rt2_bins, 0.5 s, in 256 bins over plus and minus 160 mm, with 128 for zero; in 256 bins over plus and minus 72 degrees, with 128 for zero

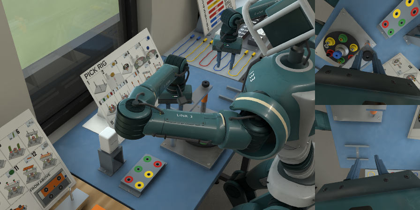R 337 -254 971, 0 1 -100, 96 27 0, 41. L 350 119 958, 0 0 -100, 83 55 0, 28. Base. Camera -139 934 1780, 44 -64 -63, -83 -56 -1

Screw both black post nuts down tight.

0 126 103 119 128 128 175 160 128 128 128 128 128 128 219 128 128 128
